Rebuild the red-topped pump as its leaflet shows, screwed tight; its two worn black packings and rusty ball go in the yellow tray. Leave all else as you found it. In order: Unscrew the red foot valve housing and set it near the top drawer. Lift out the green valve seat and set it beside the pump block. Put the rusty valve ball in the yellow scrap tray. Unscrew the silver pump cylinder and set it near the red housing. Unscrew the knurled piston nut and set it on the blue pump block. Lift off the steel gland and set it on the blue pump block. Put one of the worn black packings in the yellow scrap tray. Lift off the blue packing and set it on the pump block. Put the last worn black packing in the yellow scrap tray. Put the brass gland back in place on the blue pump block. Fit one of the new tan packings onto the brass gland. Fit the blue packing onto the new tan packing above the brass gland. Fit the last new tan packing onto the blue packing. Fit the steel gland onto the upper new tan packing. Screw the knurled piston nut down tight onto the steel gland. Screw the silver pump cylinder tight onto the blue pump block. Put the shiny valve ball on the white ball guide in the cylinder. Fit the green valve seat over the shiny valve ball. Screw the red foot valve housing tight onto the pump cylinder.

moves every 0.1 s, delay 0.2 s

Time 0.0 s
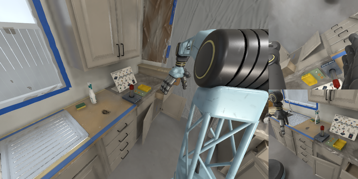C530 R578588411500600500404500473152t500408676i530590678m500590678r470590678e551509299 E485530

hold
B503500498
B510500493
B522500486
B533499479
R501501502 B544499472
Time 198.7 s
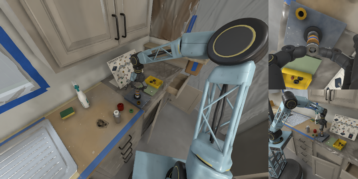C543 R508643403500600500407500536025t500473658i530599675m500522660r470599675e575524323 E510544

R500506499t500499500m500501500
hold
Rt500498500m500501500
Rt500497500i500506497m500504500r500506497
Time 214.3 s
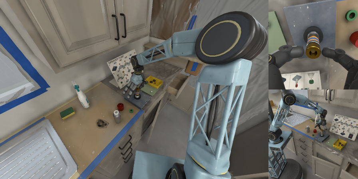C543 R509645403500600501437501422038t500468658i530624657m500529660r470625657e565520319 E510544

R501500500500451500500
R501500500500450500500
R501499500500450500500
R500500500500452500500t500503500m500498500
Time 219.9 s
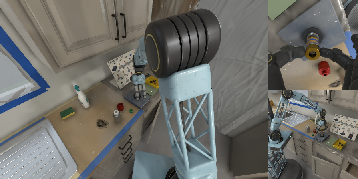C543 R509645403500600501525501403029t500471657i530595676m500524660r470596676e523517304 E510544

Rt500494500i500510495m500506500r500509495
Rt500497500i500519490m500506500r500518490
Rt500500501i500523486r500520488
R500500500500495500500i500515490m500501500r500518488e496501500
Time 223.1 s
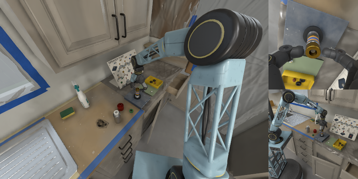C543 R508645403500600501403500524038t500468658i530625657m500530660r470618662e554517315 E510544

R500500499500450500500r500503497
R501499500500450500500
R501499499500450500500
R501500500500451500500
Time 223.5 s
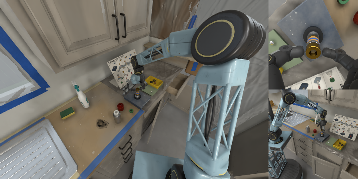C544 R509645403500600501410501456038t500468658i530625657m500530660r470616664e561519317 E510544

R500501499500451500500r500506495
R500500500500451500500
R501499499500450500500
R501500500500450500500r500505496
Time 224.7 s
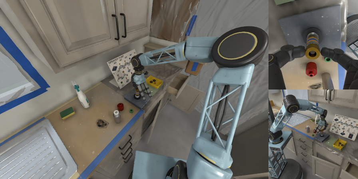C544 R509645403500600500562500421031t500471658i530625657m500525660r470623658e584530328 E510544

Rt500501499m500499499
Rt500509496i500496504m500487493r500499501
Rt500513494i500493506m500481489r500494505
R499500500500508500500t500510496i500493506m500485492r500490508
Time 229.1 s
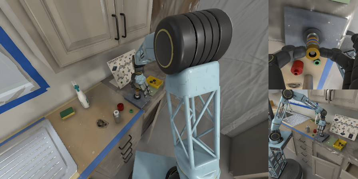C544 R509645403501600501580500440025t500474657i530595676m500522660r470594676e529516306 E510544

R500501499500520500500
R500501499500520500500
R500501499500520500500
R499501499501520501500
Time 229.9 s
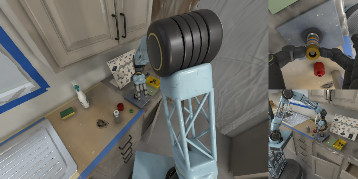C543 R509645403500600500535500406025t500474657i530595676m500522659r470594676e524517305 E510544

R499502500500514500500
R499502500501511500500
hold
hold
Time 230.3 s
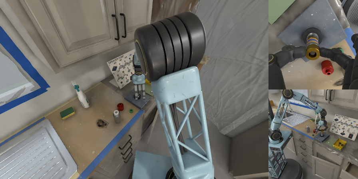C543 R509645403500600500516500401025t500474657i530595676m500522660r470594676e516519303 E510544

R500500500500500500500
hold
hold
hold
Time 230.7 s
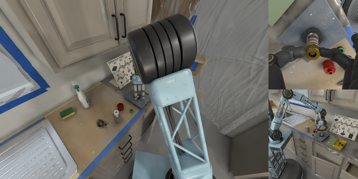C544 R509645403500600499515499401025t500474657i530595676m500522660r470594676e514519303 E510544

hold
R500500500501497500500t500514493m500476487
R500500500501495500500t500503499m500493498
R500500500501496501500t500499500m500499500
Rm500501500
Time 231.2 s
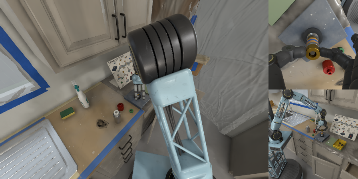C543 R509645403500600500518500402025t500473658i530595676m500522660r470594676e515519303 E510544

Rt500499500
Rm500501500
Rt500497500m500503500
Rt500493501i500512494m500508500r500513494
Rt500492501i500517491r500517491
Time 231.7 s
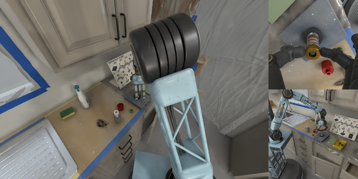C543 R509645403499600500520500402031t500471658i530595676m500525660r470594676e515519302 E510544

R500496500t500496500i500520487m500504500r500517490
R501490500t500500499i500516488r500516489e494500495
R499483498500496500500t500497502i500512490m500505502r500514490e494498491
R496478495500491500500t500493508i500508493m500509508r500510492
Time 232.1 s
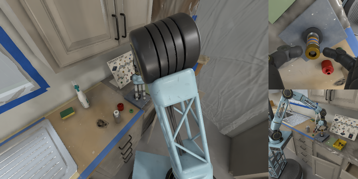C544 R509644403499600500519501402043t500465658i530616664m500531660r470614665e515518301 E510544

R493480489500481499500t500490512m500511511
R489487482500469500500i500502498r500502498
R482496476500457500500
R479499472500449500500t500497503r500501499
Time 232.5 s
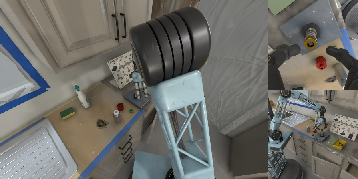C543 R506637399500600500543500410063t500456668i530624657m500543671r470624658e517515296 E510544

R478500470500446500500t500501500i500501500
R478499469500445500500t500501499
R477500469500445500500
R477500469500445500500
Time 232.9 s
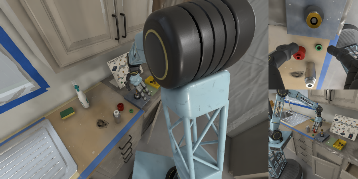C543 R498637387500600500592500462065t500454671i530625656m500543672r470624657e524511290 E510544

R478501469500445500500
R478501470500444500500
R478501470500444500500
R478502469499445500500
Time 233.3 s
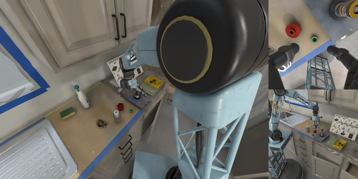C543 R489637375500600501593500537064t500455670i530625657m500543672r470624657e529508284 E510544

R478502469499445500500
R478503469499445501500
R478503469500445501500
R478503469500445500500
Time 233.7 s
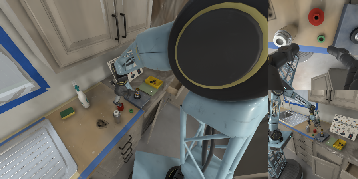C544 R480638363500600500540500592064t500455670i530625657m500543672r470624657e532506281 E510544

R479502471500447500500
R481502474499452500500
R485503479499462500500
R489502486500474501500
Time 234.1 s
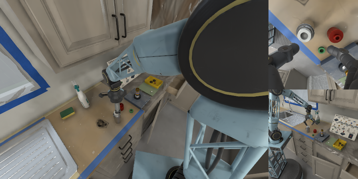C543 R472639351500600501468499595064t500455670i530625657m500543672r470624657e534505278 E510544

R494501492500486501500
hold
R500500499499499500500
hold
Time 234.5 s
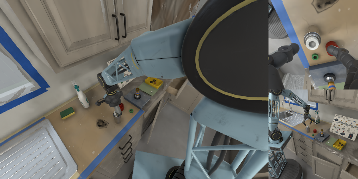C543 R469640347500600501445499584064t500455670i530625657m500543672r470624657e534505277 E510544

hold
R501504500
R502511500e493502502
R502523500
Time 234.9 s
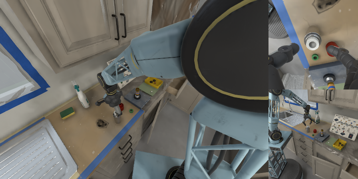C543 R469640347500600500445500584064t500455670i530625657m500543672r470624657e534505278 E510544

R500531500
R500534501
R501532501t500502497m500497497
R501523499t500505492m500494493
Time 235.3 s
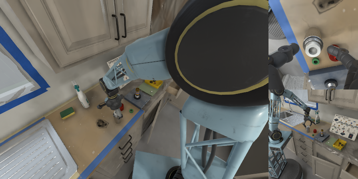C544 R469651347500600500445500584064t500455670i530625657m500543672r470624657e528507282 E510544

R501515499t500505492m500495492
R500507500501500500500m500496492
R500504500t500502497m500496495
Rt500501498m500495497
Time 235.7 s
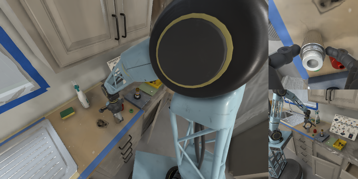C543 R469658347500600500445500584052t500461662i530625657m500536663r470624657e525509285 E510544

Rt500498504m500499500
Rt500507503i500498502m500487496r500497503
Rt500519498i500494505m500473488r500493506
Rt500527492i500492507m500464480r500493506
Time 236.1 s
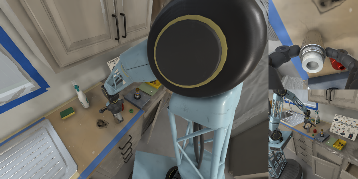C543 R469659347500600500445500584049t500461663i530624657m500534661r470624657e525509285 E510544

R501497501500498500500i500492506r500492506
R503491503500495500500t500526486i500492506m500463478r500492506
R506479509500486500500t500525483i500492506r500492506
R512465516500475501500i500492505m500463479r500492505
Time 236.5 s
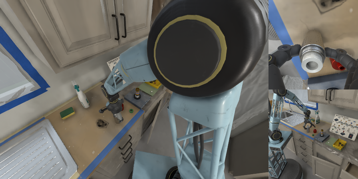C544 R470658347501600500443500582045t500463664i530615665m500532660r470615665e526509285 E510544

R516454523501466501500i500492505r500492505
R518454525501462500500t500525486i500494504r500492505
R517458524500461500500i500493504r500492505
R517462524500461500500
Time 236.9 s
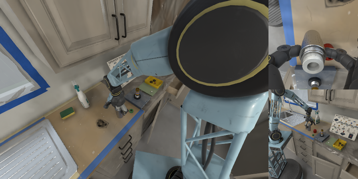C544 R475643355500600501414499552045t500464661i530606671m500532660r470605671e534506282 E510544

R517463524500462500500t500524487i500498501
R518463524500462500500i500498501r500499500
R517467524500462499500
R517472525500461499500i500498501r500499500
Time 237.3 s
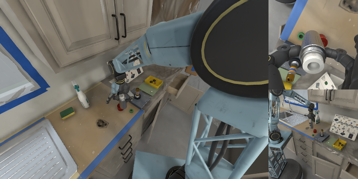C543 R482629365500600500400500500045t500464661i530601674m500532660r470599675e540505281 E510544

R517476524500461500500i500498501r500497501
R517482524500461500500
R518489524501461500500r500497501
R518495524500461500500
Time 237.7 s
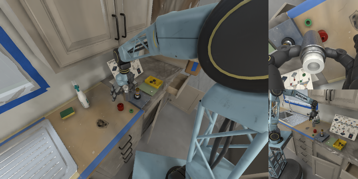C544 R488620375500600500414500449045t500464661i530599675m500532660r470597676e543505283 E510544

R518497524500461500500
R518497525501461500500
R518497524501461500500e502504514
R518497524501461500500
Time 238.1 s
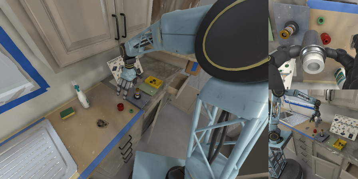C544 R496619384500600500453500412045t500464661i530599675m500532660r470595676e545506289 E510544

R518498525501460500500
R517498523501462500500
R513497516500474500500
R506497509500486500500
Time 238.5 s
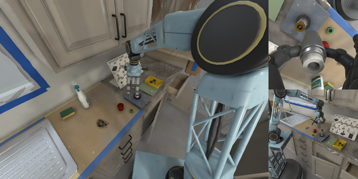C544 R503619394500600500506500400045t500464661i530599675m500532660r470595676e547508296 E510544

R503497504501492500500
R503498503501493500500
R504497504500493500500
R504498504500493500500e508502506
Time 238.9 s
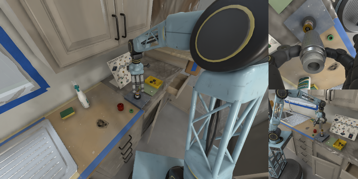C544 R505619397500600500523500403045t500464661i530599675m500532660r470595676e548509298 E510544

R503497504500493500500e515503508
R504497504500493500500e520504510
R504497504500493500500e523505512
R503498504501493500500e526506513
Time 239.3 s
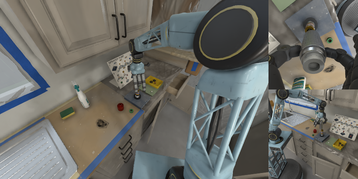C544 R506619399500600500532500405045t500464661i530599675m500532660r470595676e552510301 E510544

R503498504501493500500e527506514
R504496504500493500500e527507514
R504497505500492501500e530510517
R505498506500490501500e536515521
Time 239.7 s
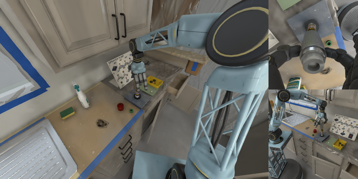C543 R507619401501600500542500409045t500464661i530599675m500532660r470595676e563513307 E510544

R505498506500490501500e535516520
R504498504e522511513
R501497501500498500500
hold
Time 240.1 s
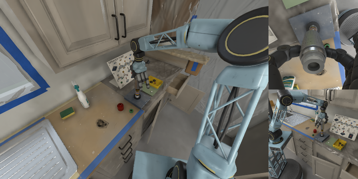C544 R509619403500600500552500415045t500464661i530599675m500532660r470595676e575518314 E510544

R500497499
hold
hold
R499498499e503501502
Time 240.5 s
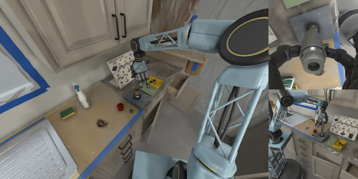C544 R509619403500600500552500415045t500464661i530599675m500532660r470595676e575518314 E510544

R499500499e506503504
R500505499e508505506
R501509499e509507508
R500516499e513511513
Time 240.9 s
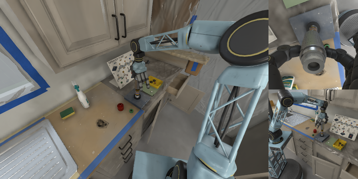C544 R509621403500600500552500415045t500464661i530599675m500532660r470595676e577520316 E510544

R500521499e515514516
R500526499
R500526500
R499526499
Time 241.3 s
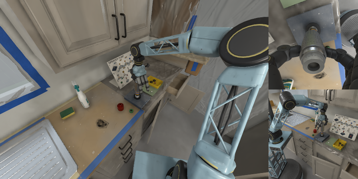C544 R509630403500600500552500415045t500464661i530599675m500532660r470595676e582524321 E510544

R500525500
R501526500
R500524499
R500516499
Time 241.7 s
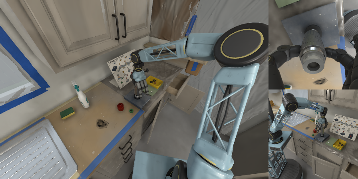C544 R509641403500600500552500415045t500464661i530599675m500532660r470595676e582528326 E510544

R500507499
R500501500
hold
hold
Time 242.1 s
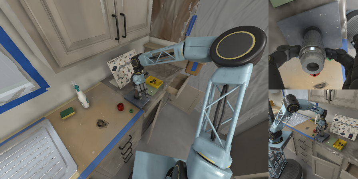C543 R509646403501600499552499415045t500463660i530599675m500532659r470595676e582529328 E510544

R500500501501518501500
R500501501501537501500
R499501501501549500500
R499501501500551500500
R500501501500552500500
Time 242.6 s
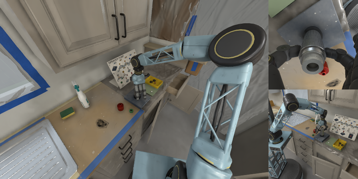C543 R508646403500600499515499401045t500463660i530599675m500532659r470595676e577526326 E510544

R500501502501551500500
R500501502501551499500
R500501502501550499500
R501501502500550499500
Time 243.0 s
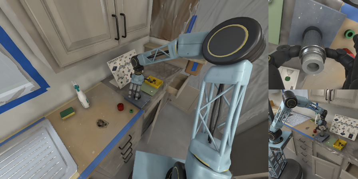C543 R508646403500600500447499415045t500463660i530599675m500532659r470595676e569522322 E510544

R501501502500550499500
R501501502500551499500
R501501502500551499500
R502501501500550499500
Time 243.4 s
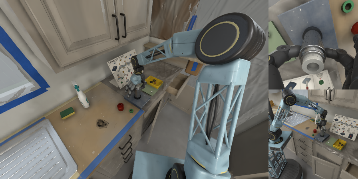C543 R508646403499600499405499469045t500463660i530599675m500532659r470595676e562519318 E510544

R502501501500550499500
R502501501500551499500
R502501501500551499500
R502501501499550499500
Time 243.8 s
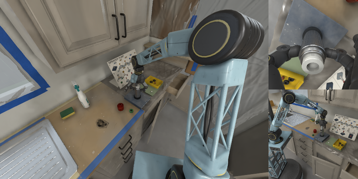C543 R508646403499600500407499537045t500463660i530599675m500531659r470595676e555517315 E510544

R502501500499550499500
R502501500499550499500
R502501500499549499500
R502501500499548500500
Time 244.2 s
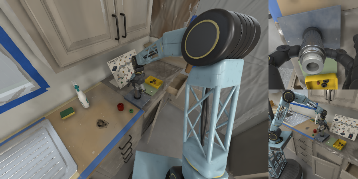C543 R508646404499600501452499588045t500463660i530599675m500531659r470595676e549516313 E510544

R502502499499548500500
R502502499499548500500
R502502499498548500500
R501502499498548500500
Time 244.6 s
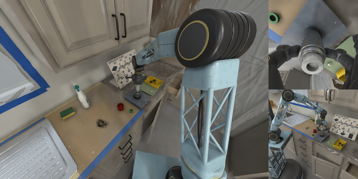C543 R509646404500600501517499598045t500463660i530599675m500531659r470595676e544516311 E510544

R501502499498548500500
R501502499499548500500i500499500m500465481
R500502499499548500500
R500502499499547501500
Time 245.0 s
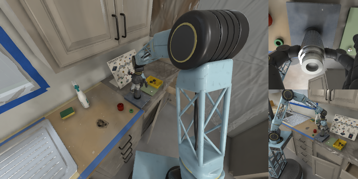C543 R509646404500600501575499566045t500463660i530598675m500531659r470595676e539516309 E510544

R500502499499547501500i500497501
R500502499499548501500
R499502499499548501500
R499502500499548501500
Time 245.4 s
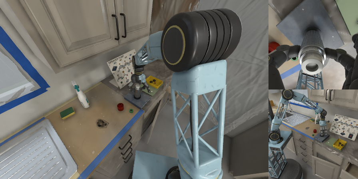C543 R509646403501600501600499506045t500463660i530595676m500531659r470595676e533516308 E510544

R499502500500548501500
R499501500500548500500
R499503500500548500500t500522491m500469486
R499503501500547501500t500509497m500486496
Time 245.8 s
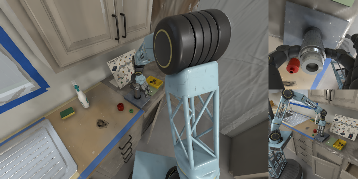C543 R509646403501600500582500443045t500463660i530595676m500531659r470595676e528516306 E510544

R499502501500546501500t500500501m500499501e491502499
R500502501500532500500t500499501
R500503501500514500500t500499501m500499500
Rt500499502m500499499
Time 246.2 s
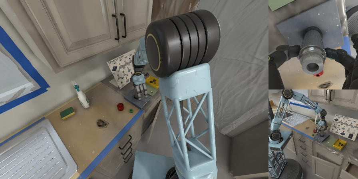C543 R509646403500600500536500407049t500462661i530595676m500534660r470595676e524517305 E510544

Rt500498504m500499500
R500501500500500500500t500492509i500507497m500505508r500507497
Rt500494508i500517491m500507512r500518490
R500500500t500498503i500517490m500507510r500520488
